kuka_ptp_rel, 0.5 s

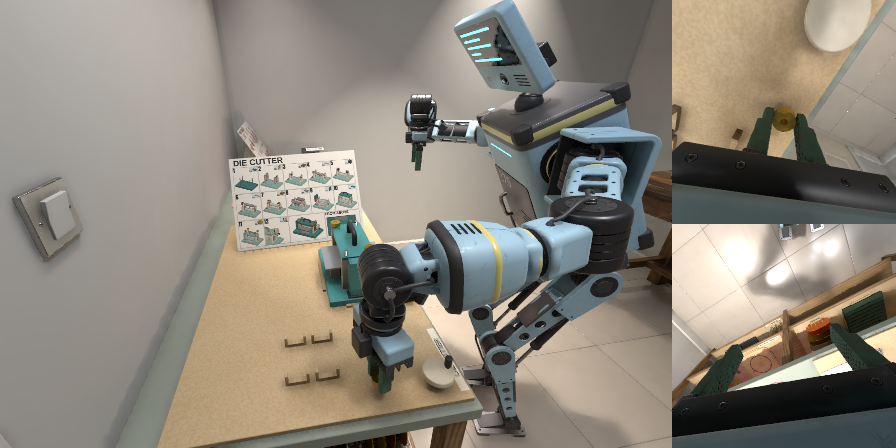R joints 107 46 -57 127 -79 114 -98, 383 -202 1041, 0 0 -100, 0 100 0, 110. L joints 115 66 -97 57 94 -83 20, 523 623 890, 0 0 -100, -49 87 0, 27. Torso joints 409. Base. Camera 539 996 1359, 12 -89 -43, -99 -12 -3

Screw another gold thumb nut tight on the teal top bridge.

R: PTP_REL {A1 -0.11, A2 -0.06, A3 -0.09, A4 -0.09, A5 -0.14, A6 -0.03, A7 -0.07}
L: PTP_REL {A1 9.93, A2 -1.77, A3 1.23, A4 8.76, A5 -1.30, A6 -10.44, A7 47.82}
L: GRIP(13.2)
